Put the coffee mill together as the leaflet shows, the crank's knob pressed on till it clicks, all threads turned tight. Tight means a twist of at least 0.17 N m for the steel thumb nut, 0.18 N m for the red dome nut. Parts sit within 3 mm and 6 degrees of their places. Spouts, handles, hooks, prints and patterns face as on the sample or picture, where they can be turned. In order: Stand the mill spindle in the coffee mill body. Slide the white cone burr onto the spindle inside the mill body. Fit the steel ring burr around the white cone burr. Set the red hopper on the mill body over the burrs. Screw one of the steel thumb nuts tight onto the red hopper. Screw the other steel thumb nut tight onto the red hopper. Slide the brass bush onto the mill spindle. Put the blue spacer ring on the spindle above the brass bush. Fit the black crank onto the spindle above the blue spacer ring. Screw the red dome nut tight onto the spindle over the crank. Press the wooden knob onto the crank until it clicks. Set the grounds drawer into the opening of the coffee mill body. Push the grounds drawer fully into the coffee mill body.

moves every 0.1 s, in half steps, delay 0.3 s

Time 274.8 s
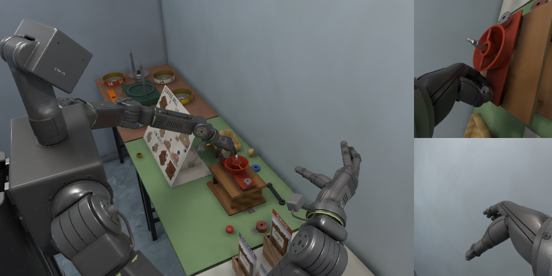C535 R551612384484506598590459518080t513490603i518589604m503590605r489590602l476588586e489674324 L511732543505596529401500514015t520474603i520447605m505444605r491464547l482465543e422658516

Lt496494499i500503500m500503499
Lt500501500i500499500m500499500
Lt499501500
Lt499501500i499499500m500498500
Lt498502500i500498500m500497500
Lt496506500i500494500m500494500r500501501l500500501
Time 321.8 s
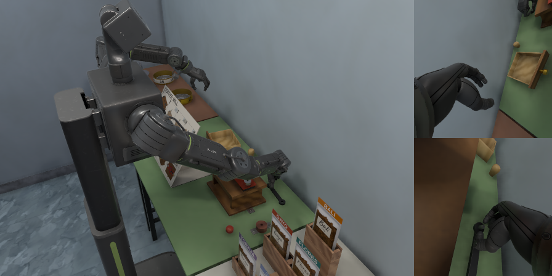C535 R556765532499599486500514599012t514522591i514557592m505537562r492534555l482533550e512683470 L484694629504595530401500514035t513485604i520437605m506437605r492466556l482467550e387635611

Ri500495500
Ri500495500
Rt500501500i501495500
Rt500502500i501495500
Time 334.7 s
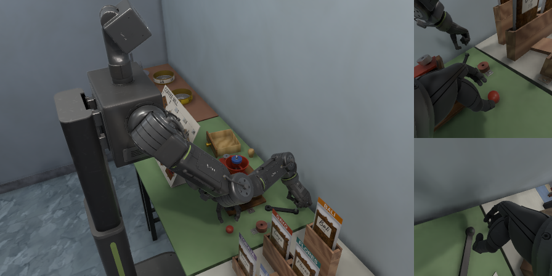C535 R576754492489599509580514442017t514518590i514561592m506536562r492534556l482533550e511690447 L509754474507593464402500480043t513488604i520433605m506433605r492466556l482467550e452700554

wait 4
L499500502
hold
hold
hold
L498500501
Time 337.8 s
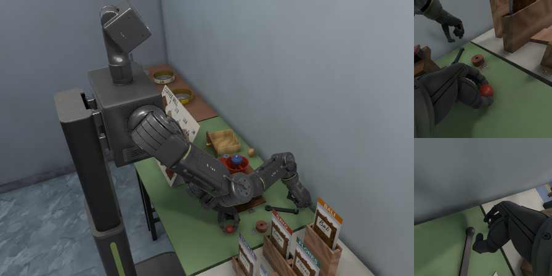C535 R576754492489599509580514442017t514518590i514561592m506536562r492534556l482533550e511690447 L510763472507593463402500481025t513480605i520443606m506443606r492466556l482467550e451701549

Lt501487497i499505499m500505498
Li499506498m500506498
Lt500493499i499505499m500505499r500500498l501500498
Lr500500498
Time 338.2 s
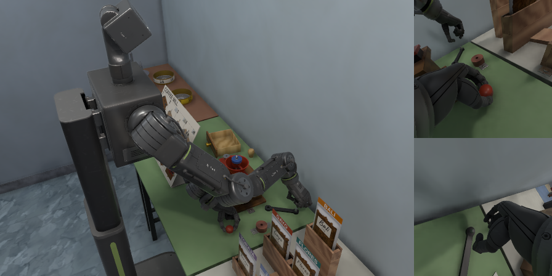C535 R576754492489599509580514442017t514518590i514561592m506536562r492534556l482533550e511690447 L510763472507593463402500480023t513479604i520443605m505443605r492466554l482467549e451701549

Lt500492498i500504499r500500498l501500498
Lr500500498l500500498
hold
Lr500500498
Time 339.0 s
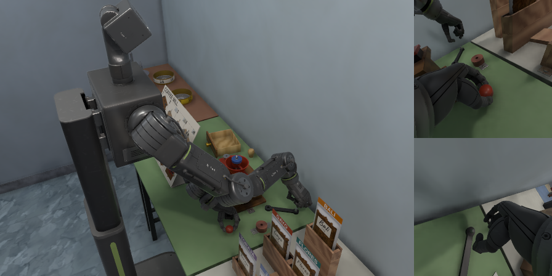C535 R576754492489599509580514442017t514518590i514561592m506536562r492534556l482533550e511690447 L510763472507593463402500480023t513479604i520444605m505443605r492466550l482467545e451701549

L494420534
L491402554e508476573
L489388568t501490498i499505499m500505498r500499499l500499499e508468586
L488378578t501488498m500506498e508462594
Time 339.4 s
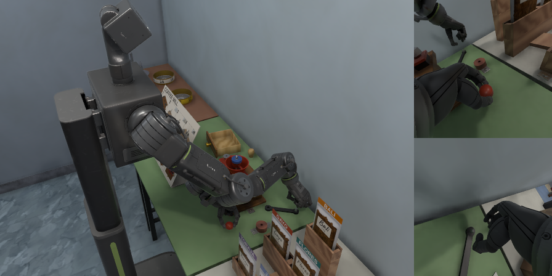C535 R576754492489599509580514442017t514518590i514561592m506536562r492534556l482533550e511690447 L509757474507593463402500480023t513479604i520444605m505443606r492465549l482466544e451701551

L488374582t501488497e506458593
L491376587r499499499e502452592
L494380592500500500500e500446592
L500386598e496440593
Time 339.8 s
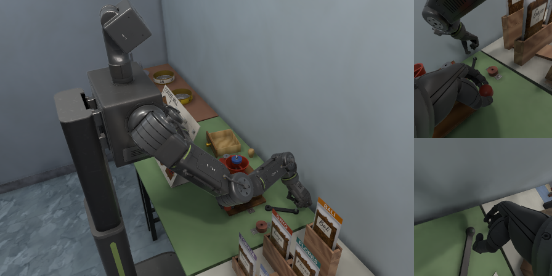C535 R576754492489599509580514442017t514518590i514561592m506536562r492534556l482533550e511690447 L508740484507593463402500480023t513479604i520444605m505443605r492465548l482465543e452697563

L506392606e491434595
L515404613e485428596
L523416619e476424595
L534434627e465424590
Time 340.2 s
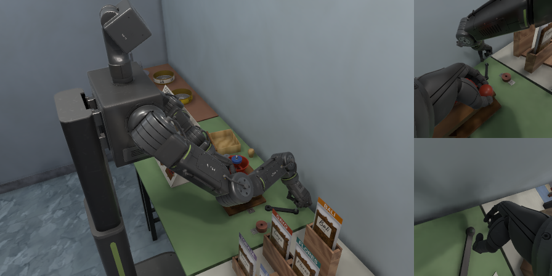C535 R576754492489599509580514442017t514518590i514561592m506536562r492534556l482533550e511690447 L508722498507593463402500480023t513479604i520444605m505443605r491464547l482465543e452689578

L543454631e459426582
L551480634e454436570
L555506633e455448555
L553532626t501490498m500505498e457466540
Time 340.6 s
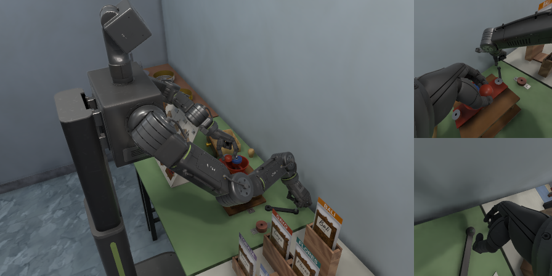C535 R576754492489599509580514442017t514518590i514561592m506536562r492534556l482533550e511690447 L512710516507593463402500480023t513479604i520444605m505443605r491464547l482465543e449678592

L543552615t501489498m500506498e461480528
L523556592e465490519
L503550568t501488497
L492534541501498498500
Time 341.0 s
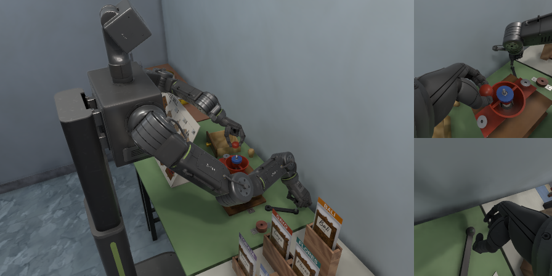C535 R576754492489599509580514442017t514518590i514561592m506536562r492534556l482533550e511690447 L520711536507593463402499481023t513479604i520444605m505443605r491464547l482465543e442669602

hold
Lt501492498i499504499m500505498
hold
hold
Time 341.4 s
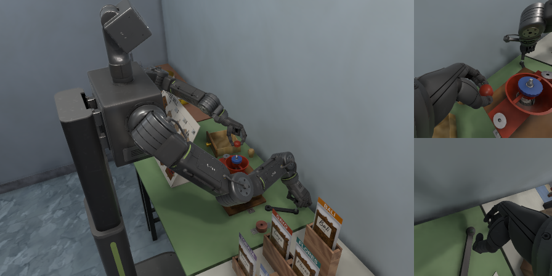C535 R576754492489599509580514442017t514518590i514561592m506536562r492534556l482533550e511690447 L522718547507593463402500480023t513479604i520444605m506443605r491464547l482465543e436668605

hold
hold
L499498498
L499498496
hold
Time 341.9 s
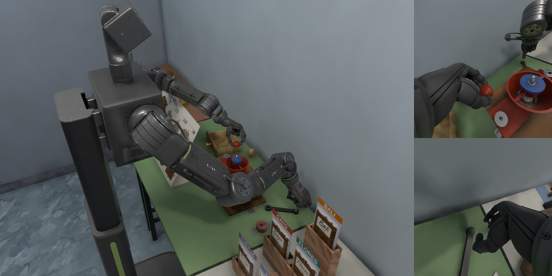C535 R576754492489599509580514442017t514518590i514561592m506536562r492534556l482533550e511690447 L522719548508593463402500480023t513480604i520444605m506444605r491464547l482465543e435668605

hold
L499498498
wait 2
B500504500
B500516500
B499531499
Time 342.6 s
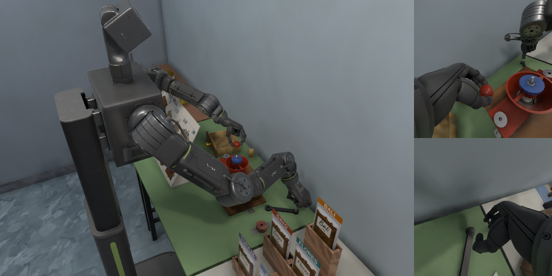C535 R576754492489599509580514442017t514518590i514561592m506536562r492534556l482533550e511690447 L522719547508593463402500480023t513480604i520444605m506444605r491464547l482465543e435669605

B499541499
B499542499
B499533500
B499517500
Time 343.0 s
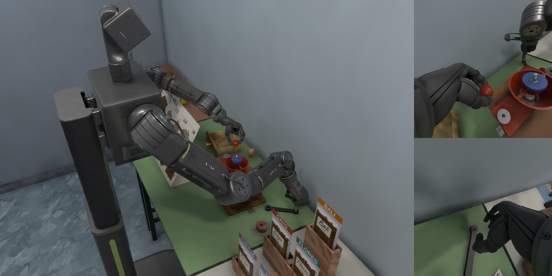C535 R574755496488599509580515442017t514518590i514561592m506536562r492534556l482533550e509690453 L520719551507593464402500480023t513480604i520444605m506444605r491464547l482465543e433669610

hold
Lt499491498i500504499m499504499
hold
hold
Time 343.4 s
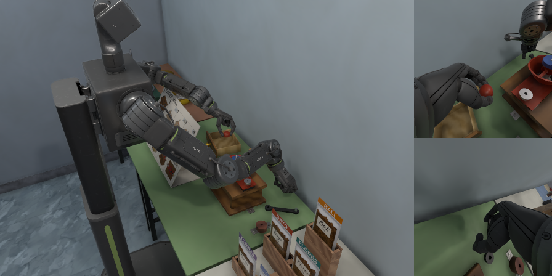C535 R566754512489599508580513442017t514518590i514561592m506536562r492534556l482533550e502690465 L512719567508592462402500480023t513480604i520444605m506444605r491464547l482465543e427669623

hold
hold
hold
hold
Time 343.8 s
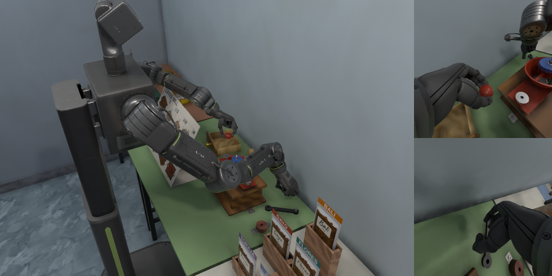C535 R568754509488599509580515442017t514518590i514561592m506536562r492534556l482533550e503690464 L514719564508593463402500480023t512479604i520444605m505443605r491464547l482465543e427669622

hold
Lt502492498
hold
hold
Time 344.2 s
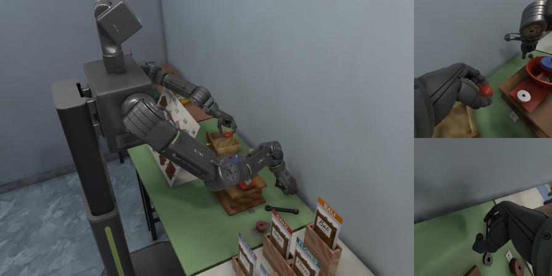C535 R567754510489599509580514442017t514518590i514561592m506536562r492534556l482533550e502690464 L513719565508593463402500480023t512479604i520444605m505443606r491464547l482465543e427669622

hold
R503498497501486498500
R510496495502474499500
R515496492503462497500
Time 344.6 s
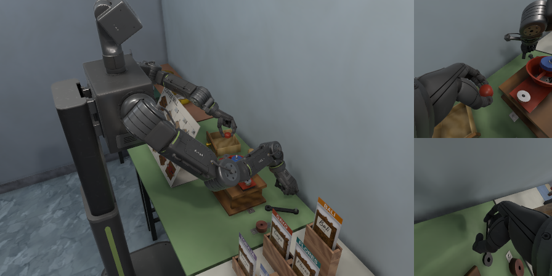C535 R567754510489599509580514442017t514518590i514561592m506536562r492534556l482533550e502690464 L513719565508593463402500480023t513479604i520444605m505443605r491464547l482465543e427669622

R517494490505456497500
R519494491505452497500
R519494491505450497500
R519496491505450497500
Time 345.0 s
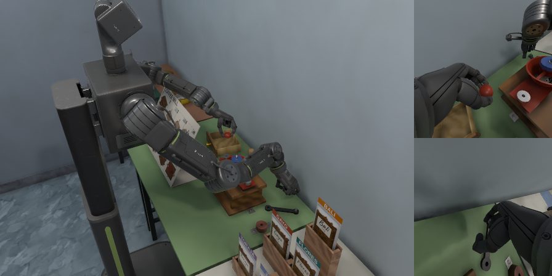C535 R569754509488599508586514451017t514518590i514561592m506536562r492534556l482533550e503690462 L513719565508593463402500480023t513479604i520444605m505443605r491464547l482465543e427669622

R517496492505450497500
R517496492506450495500
R514496494506450495500
R514498494506450495500
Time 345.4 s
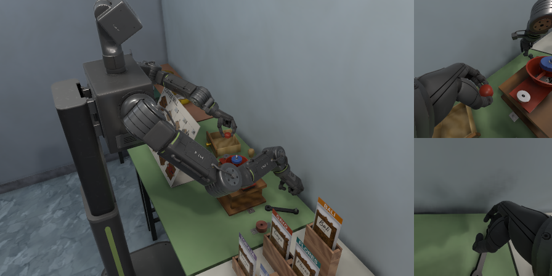C535 R572753508488599507596514475017t514518590i514561592m506536562r492534556l482533550e504689456 L513719565508593463402500480023t513479604i520444605m505443605r491464547l482465543e427669622

R512498493505450497500
R510500493505450497500
R510500493505450497500
R508500494505450497500
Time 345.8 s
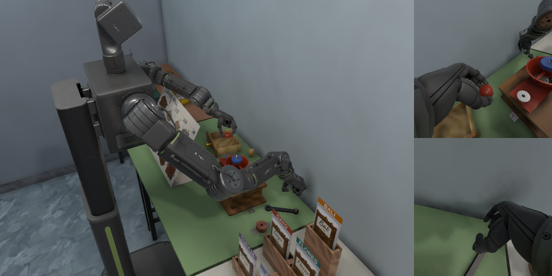C535 R574753507487599506599512502017t514518590i514561592m506536562r492534556l482533550e504687451 L513719565508593463402500480023t513479604i520444605m505443605r491464547l482465543e427669622

R506502493505450497500
R504502495505450497500
R502504494505450497500e514482496
R500504494505450497500
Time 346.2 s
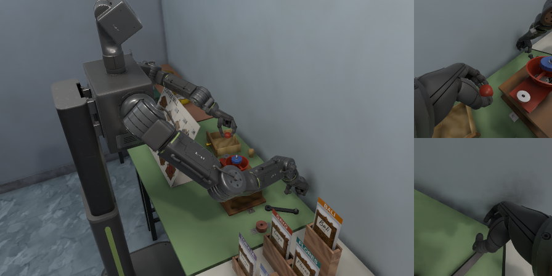C535 R576754506487599505595511528017t514518590i514560592m506536562r492534556l482533550e506685449 L513719564508593463402500480023t513479604i520444605m505443605r491464547l482465543e427669622

R496506493505450497500
R491506489505450497500 Lt500492498
R485506487504450495500
R480508484506450495500
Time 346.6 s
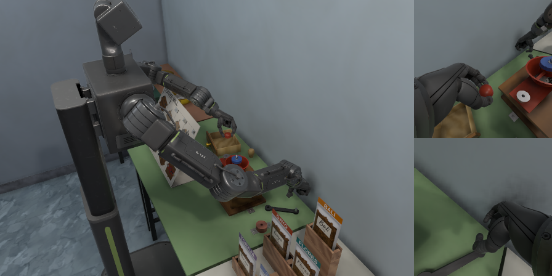C535 R577755505487599504584508553017t514518590i514559592m506536562r492534556l482533550e507683447 L513719564508593463402500480023t513479604i520444605m505443605r491464547l482465543e427669622

R474512482506450495500
R466514480505450497500
R461516476505450497500
R455518475503450497500
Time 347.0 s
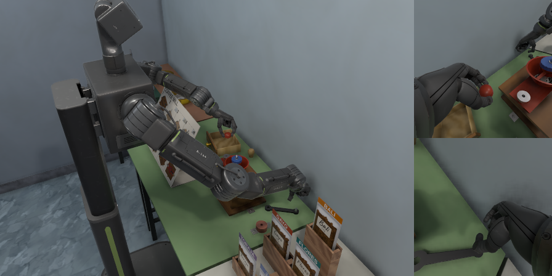C535 R575756503488599503568506573017t514518590i514561592m506536562r492534556l482533550e508682447 L513719565508593463402500480023t512480604i520444605m505443605r491464547l482465543e427669622

R454518472503450497500
R453516474503454497500
R459514476505460497500
R470510483502472499500
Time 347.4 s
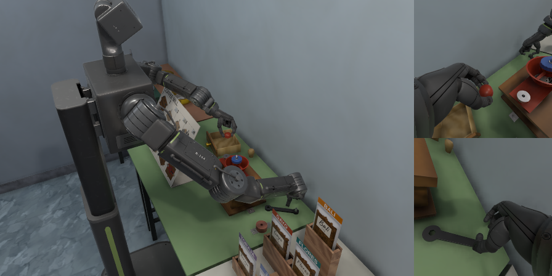C535 R570759500489599503546503589017t514518590i514561592m506536562r492534556l482533550e506684446 L513719565508593463402500480023t512480604i520444605m505443605r491464547l482465543e427669622

hold
R491502495500492500500
hold
hold
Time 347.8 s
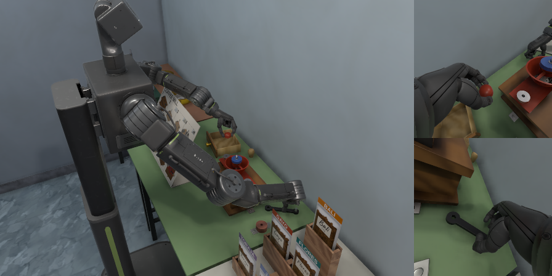C535 R564761496490599503525500597017t514518590i514561592m506536562r492534556l482533550e505685444 L513719564508593463402500480023t512480604i520444605m505443605r491464547l482465543e427669622

hold
hold
hold
R498498501
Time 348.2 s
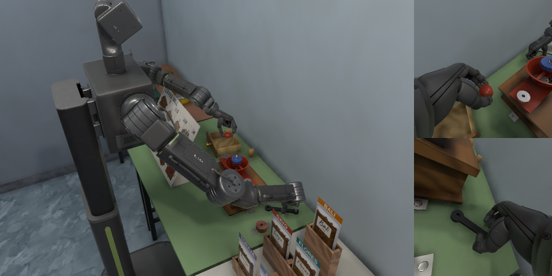C535 R563762495490599502522500598017t514518590i514561592m506536562r492534556l482533550e505685444 L513719564508593463402500480023t512480604i520444605m505443605r491464547l482465543e427669622

R497498503
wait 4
R498510499
R498522499
R498530499500502500500
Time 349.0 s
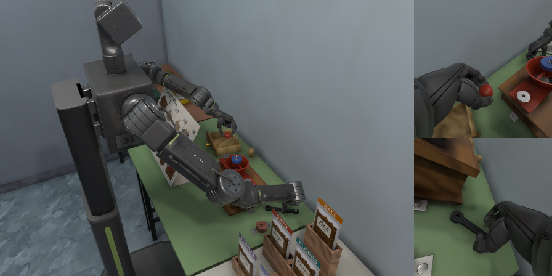C535 R563762496490599502522500598017t514518590i514561592m506536562r492534556l482533550e505685444 L513719565508593463402500480023t512480604i520444605m505443605r491464547l482465543e427669622

R496532501
R496524501 Lt500492499i499504499m501505498
hold
hold
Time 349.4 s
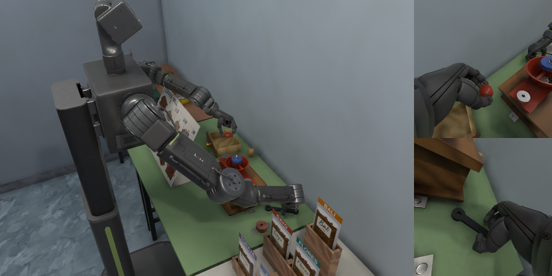C535 R563765496490599502522500598017t514518590i514561592m506536562r492534556l482533550e505686447 L513719565508593463402500480023t512480604i520444605m505443605r491464547l482465543e427669622

Rt500503500i500497500
Rt501505500i501495500
hold
Ri501495500
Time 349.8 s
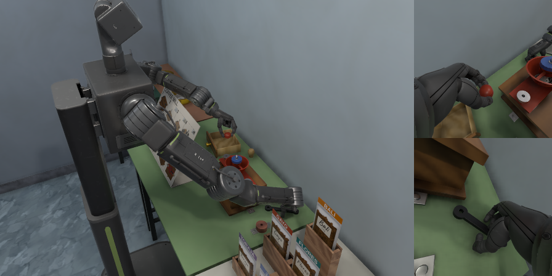C535 R563768496490599502523500597017t514518590i514561592m506536562r492534556l482533550e505687450 L513719565508593463402500480023t512480605i520444605m506444605r491464547l482465543e427669622

Ri500495500
Rt500501500i500495500
Rt500502500i500495500 Lt502491498
Rt500503500i501495500
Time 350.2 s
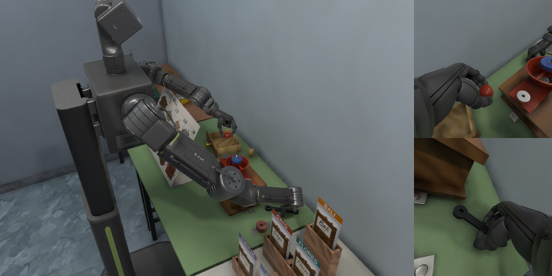C535 R563768496490599502523500597009t515523590i515555591m506536562r492534556l482533550e505687450 L513719565508593463402500480023t512480605i520444605m506444605r491464547l482465543e427669622

Rt500504500i501495500
Rt500500499i500499499
Rt500503498i500497498m500500499r500500499l500500499
Rt501505497i501495496m500500497r500500497l500500498
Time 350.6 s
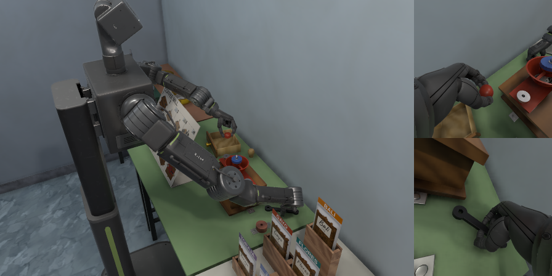C535 R563768496490599502523500597005t515525591i515550592m506536562r492534556l482533550e505687450 L513719565508593463402500480023t513480605i520444605m506444605r491464547l482465543e427669622

Rt501506497
Rt500507498i501493497m500500497l501500498
Rt500506498m500500497r500500498l501500498
Rr500500498
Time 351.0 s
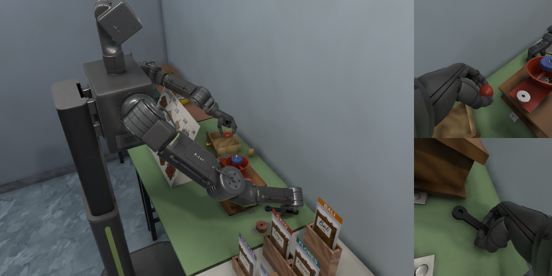C535 R563768496490599502523500597005t515526590i515549591m506536560r492534554l482533548e505687450 L513719565508593463402500480023t513480605i520444605m506444605r491464547l482465543e427669622

Rm500500497r500500498l500500498
hold
Rm500500497r500500498l500500498
R498494499
R498480499
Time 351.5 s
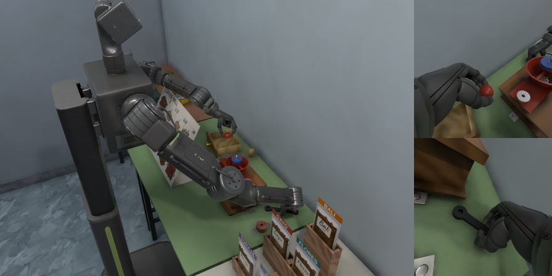C535 R563768496490599502523500597004t515526590i515549592m506536556r492533551l482533546e505687450 L513719565508593463402500480023t513480605i520444605m506444605r491464547l482465543e427669622

R496460499m500501499r500501498l500501499
R493434494
R486410492e497470416
R479386486e497458401
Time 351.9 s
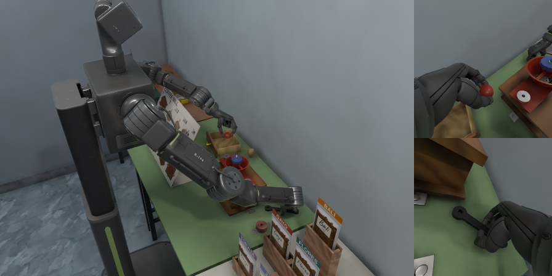C535 R563766496490599502523500597004t515526590i515549592m506536554r492533549l482533544e505686450 L513719565508593463402500480023t513480605i520444605m506444605r491464547l482465543e427669622

R468372482e493446394
R450370477e486442390 Lt500491498i500503499
R436378475
R432404476
